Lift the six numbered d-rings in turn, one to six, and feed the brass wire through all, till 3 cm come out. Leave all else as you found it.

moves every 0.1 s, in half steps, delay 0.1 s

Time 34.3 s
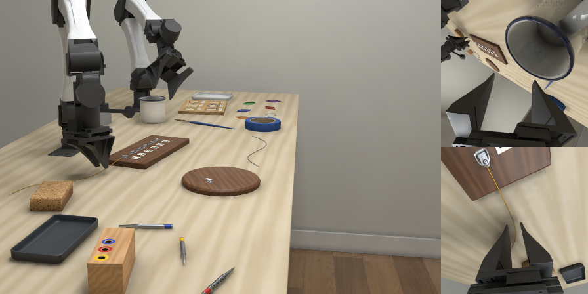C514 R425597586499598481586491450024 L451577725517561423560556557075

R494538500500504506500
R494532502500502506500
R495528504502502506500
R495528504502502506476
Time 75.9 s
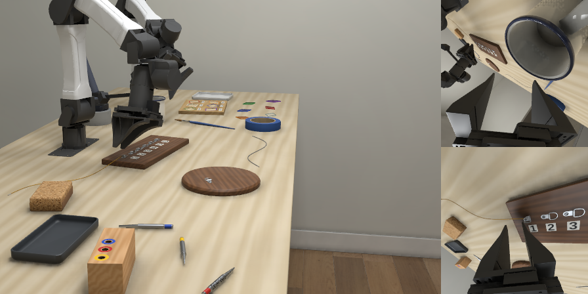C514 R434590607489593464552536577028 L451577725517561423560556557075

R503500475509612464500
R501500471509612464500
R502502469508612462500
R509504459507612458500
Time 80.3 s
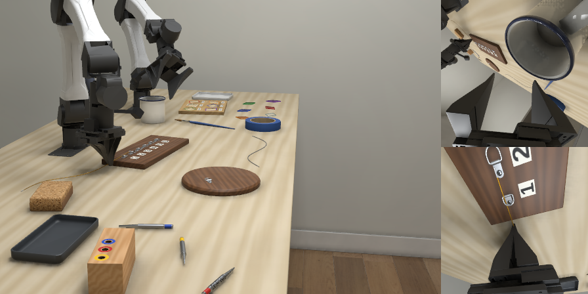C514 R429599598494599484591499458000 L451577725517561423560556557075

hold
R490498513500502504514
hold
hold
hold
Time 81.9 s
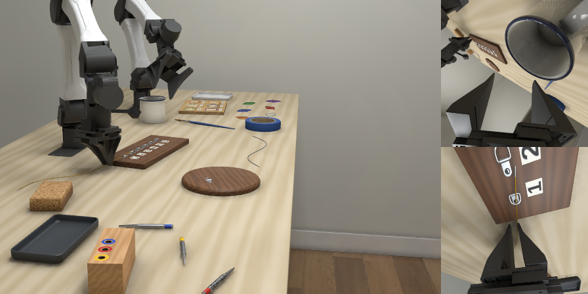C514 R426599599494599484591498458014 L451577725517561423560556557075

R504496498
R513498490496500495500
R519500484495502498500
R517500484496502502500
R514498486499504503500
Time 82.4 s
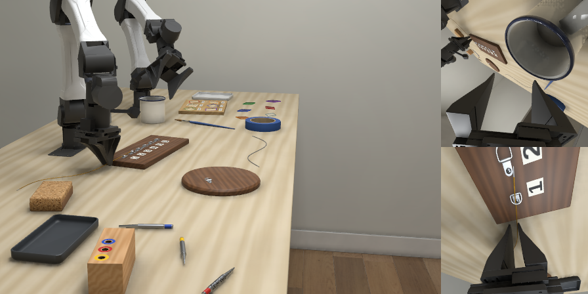C514 R426599599495599484591498458014 L451577725517561423560556557075

R511498485
R508496484497502503500
R506496489498502505500
R503498492
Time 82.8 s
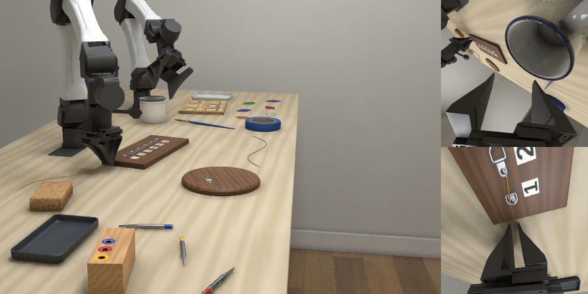C514 R428600599494599484590498457014 L451577725517561423560556557075

hold
R500498494500502504500
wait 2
R495482504502500504500
R491468510503498503500
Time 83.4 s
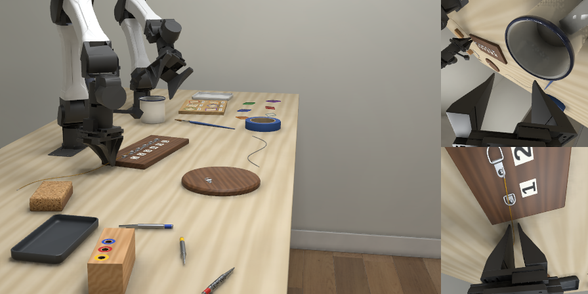C514 R428600598494598484591498458014 L451577725517561423560556557075

R483450505499492509500
R476436495495480513504
R483430494488460518500
R493436503488438524506
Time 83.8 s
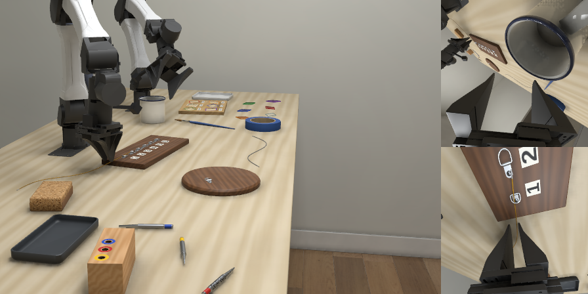C514 R427596599492599485592501460018 L451577725517561423560556557075

R506448519491420530500
R512456530493408535503
R514460533494404537500
R511464532492402538500
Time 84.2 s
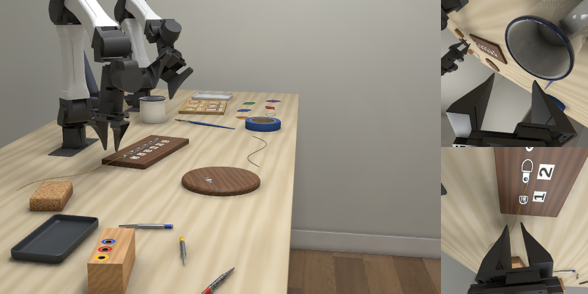C514 R430590603488597478599511494025 L451577725517561423560556557075

R506472536492402540500
R502482542495402541504
R503492544496402543500
R506502547498402544500
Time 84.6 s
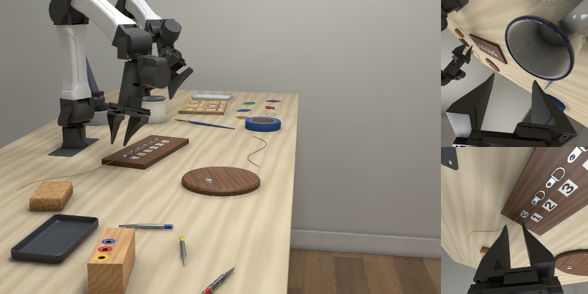C514 R433589609485595472591524533029 L451577725517561423560556557075

R516512550495402541500
R525520550493406535500
R525528546493418531500
R522532539493432526500
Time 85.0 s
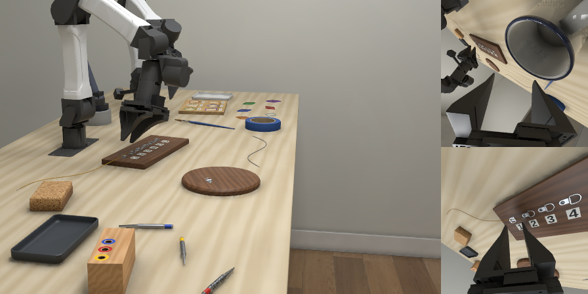C514 R438589618487592463563536569029 L451577725517561423560556557075

R512532523495450519500
R501528513496466517500
R493522503
hold
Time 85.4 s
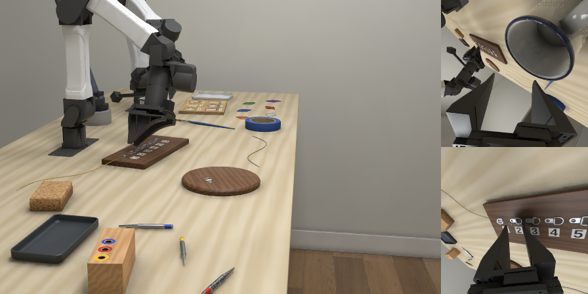C514 R441593624489591459536542584029 L451577725517561423560556557075

R496512495
hold
R498510496
R510516503500494496500
R517522510504494488500
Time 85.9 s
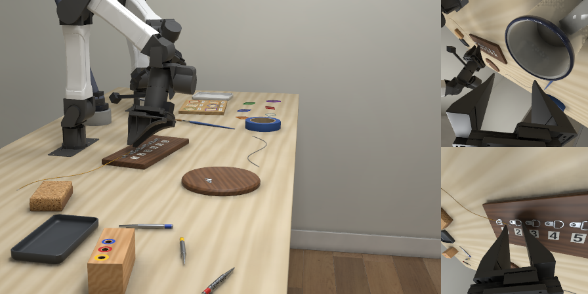C514 R441593624489591459534542584029 L451577725517561423560556557075

R509534507508496493500
R497540503508498499500
R494536500
R492530497
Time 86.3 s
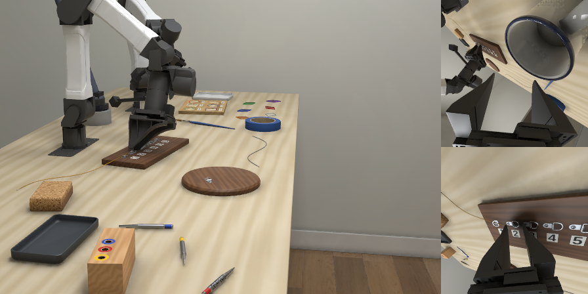C514 R441596624492591459534541585029 L451577725517561423560556557075

R495524493506500498500
R493516488505500496500
R479510485503502501500
R466504481499502509500
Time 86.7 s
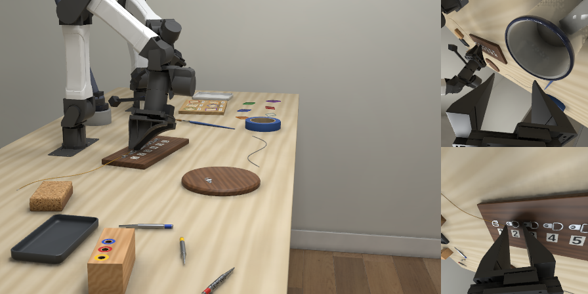C514 R441596624492592461533539586029 L451577725517561423560556557075

R475490480497502508500
R490476480494500502500
R496468480
R499464481
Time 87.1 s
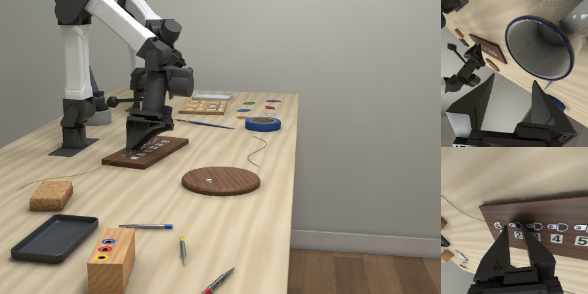C514 R440596622491592462534539586029 L451577725517561423560556557075

R502462478494498496500
R503464475
R501468476
R500472478497496497500
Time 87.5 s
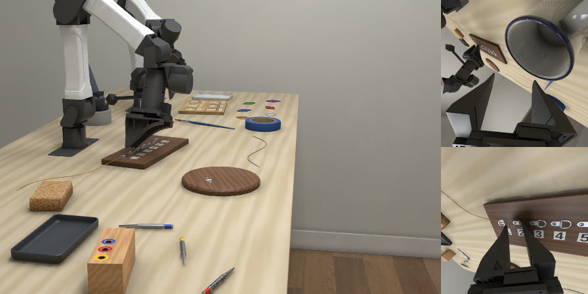C514 R439593621491592462535539585029 L451577725517561423560556557075

R497474482499496498500
R493474483500498500500
R497470482501500497500
R503466481500500494500
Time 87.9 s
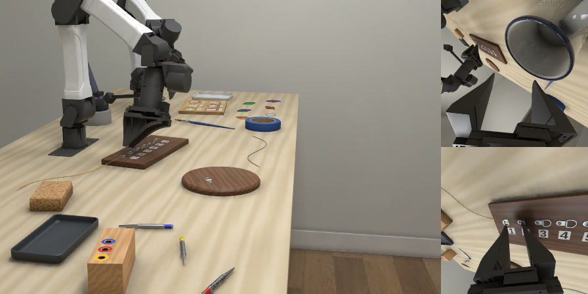C514 R438592619490592462534539586029 L451577725517561423560556557075

R507466484
hold
hold
hold
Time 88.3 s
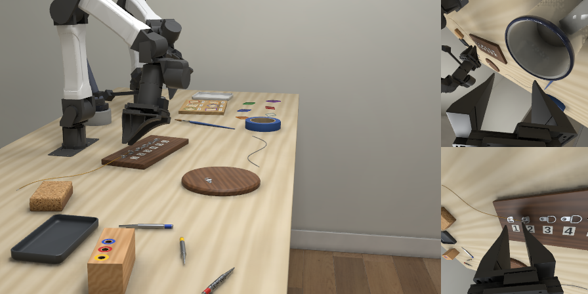C514 R438590617491592461535539585029 L451577725517561423560556557075

R504488500503522490500
R502494499506546483500
R497498488508572477500
R493500477508590473497
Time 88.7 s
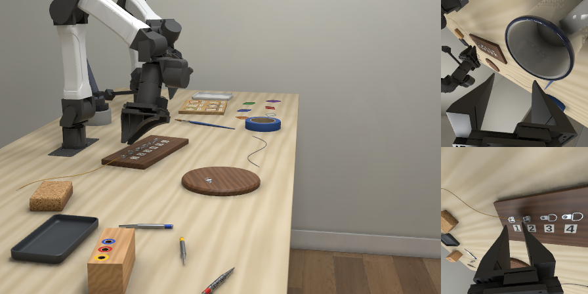C514 R438590616490592462543538582029 L451577725517561423560556557075

R489500468509600470500
R489502463509604468500
R497502456505606465500
R504502446503606460500
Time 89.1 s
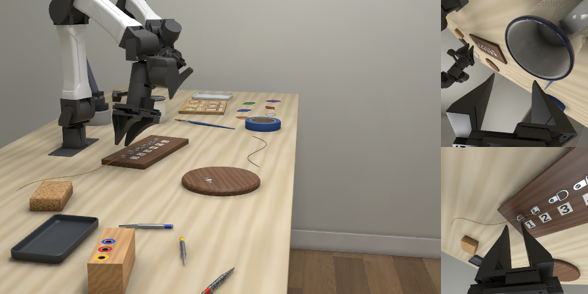C514 R434590610487594469579529554026 L451577725517561423560556557075

R505502444503606460500
R502504441501606459500
R503506438501606459500
R500510437501604459500
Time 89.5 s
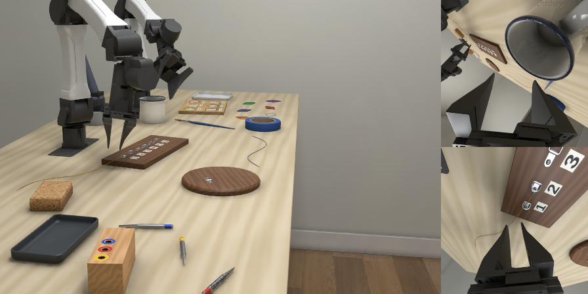C514 R430590602487596476598515509026 L451577725517561423560556557075

R493520445502602462500
R482528451504598468500
R480532461506586472500
R480536472506572478500
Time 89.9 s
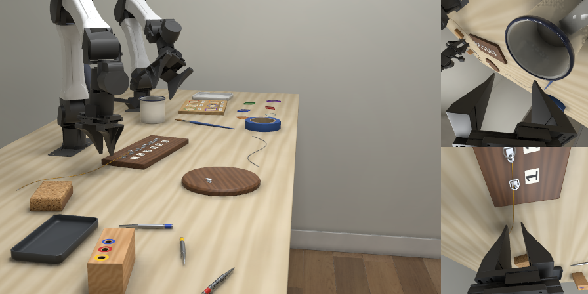C514 R427592595490597480595503468026 L451577725517561423560556557075

R484538487508552484500
R493534499508536488500
R501526502
hold
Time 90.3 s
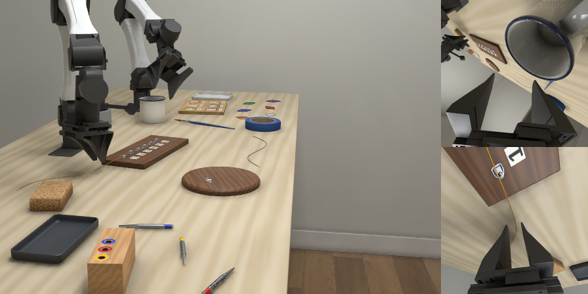C514 R422595591492598484581497441026 L451577725517561423560556557075

hold
R503516503505506496500
hold
R501516502
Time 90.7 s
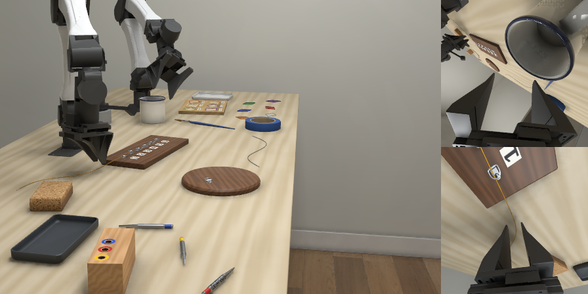C514 R422595591493599485579496439026 L451577725517561423560556557075

R497522493501506502500
R491528482498508505500
R488534481496508506500
R487538484497508508500
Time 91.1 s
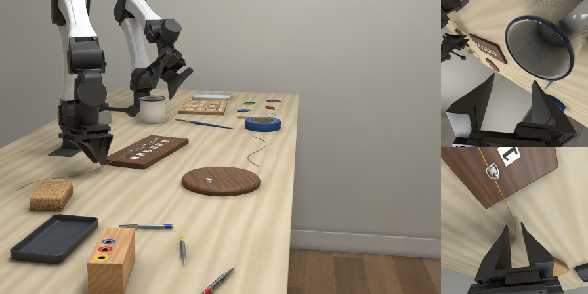C514 R422596591492599485579497438026 L451577725517561423560556557075

R485538491499508507500
R486536497
R490532502502504506500
R493528505
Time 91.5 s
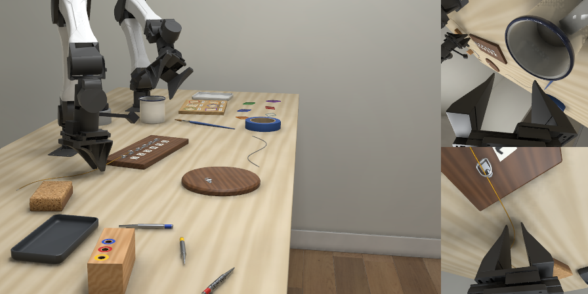C514 R422600589491598484578497437026 L451577725517561423560556557075

R495524504502502506500
hold
R493520503502502506474
hold
hold
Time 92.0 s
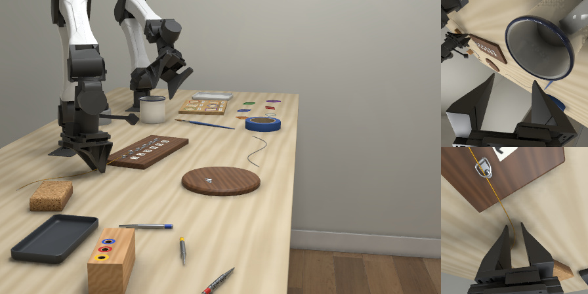C514 R422601590491598484578497438026 L451577725517561423560556557075

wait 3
R503506518504494500500
R515494531506484498500
R529494529507474497500
R543496526510464498500
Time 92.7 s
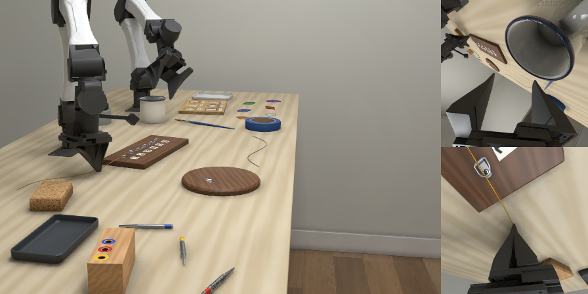C514 R422601590491598484578497438000 L451577725517561423560556557075

R550494523511460500500
R550490516506460500500
R542480507499464503500
R532472509493472503500
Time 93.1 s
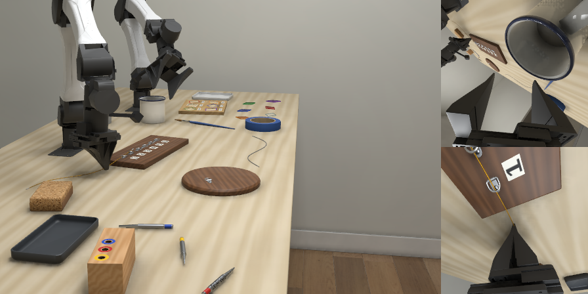C514 R428600593493599485587499451000 L451577725517561423560556557075

R514480518493486505500
R500488526496500506500
R484492524497514503500
R470496523497526503500
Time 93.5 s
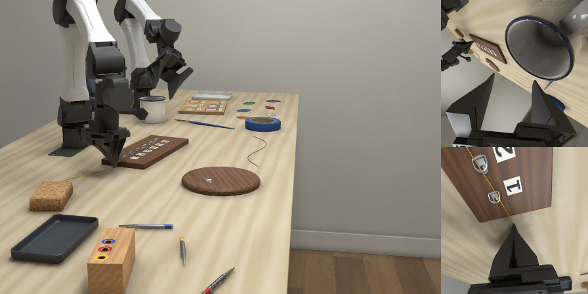C514 R432599595494598483592499460000 L451577725517561423560556557075

R464502523500530504500
R464502519500530504500
R469498513500526504500
R471498509497520503500
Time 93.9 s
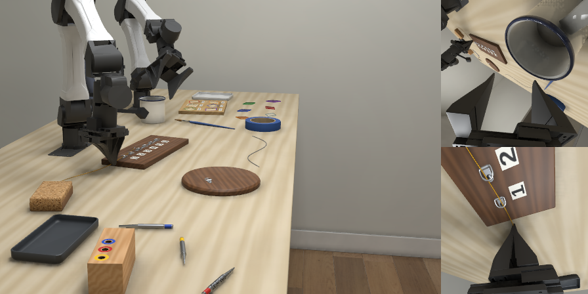C514 R430599597493598484588499452000 L451577725517561423560556557075

hold
R480498510
R483498507500508504500
R485498506
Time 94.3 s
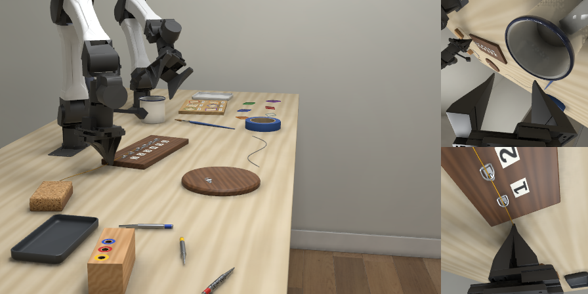C514 R428599598492598484584498447000 L451577725517561423560556557075

hold
R488498503499506503500
R496500491499508498500
R504502477499512492500
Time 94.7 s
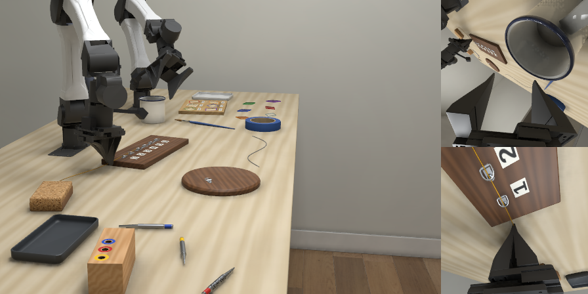C514 R428599598492598484584498446000 L451577725517561423560556557075

R501502470499514492500
R498502464499516492500
R498502462499510492500
R499500461497504493500
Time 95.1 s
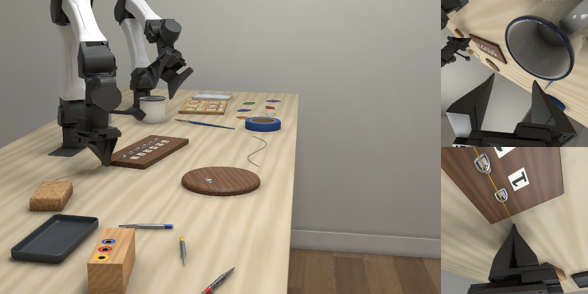C514 R427599597492598485581498442000 L451577725517561423560556557075

R504498466
R507496474496498495500
R503494497498498501500
R500492515500500504500
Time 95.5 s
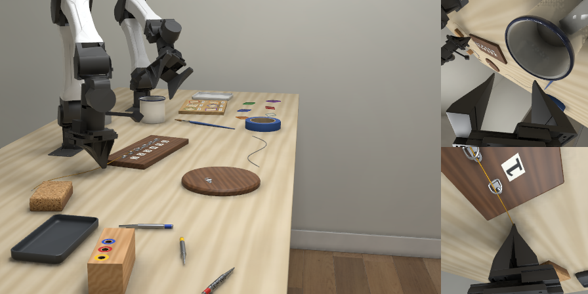C514 R425600594492599485580498440000 L451577725517561423560556557075

R502492525499498507500
R503490529
R503490529498494505500
R500492526500492504500
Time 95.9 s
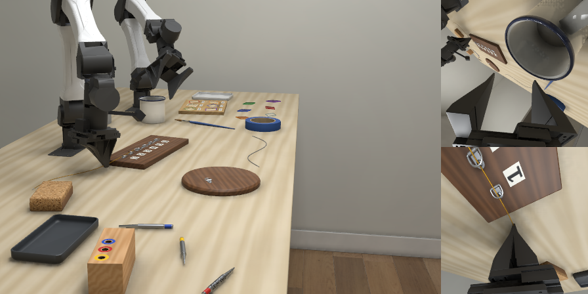C514 R426599595491598485581498441000 L451577725517561423560556557075

R500492515500488506500
R504492505500486506500
R509496501500484504500
R513500495501486502500
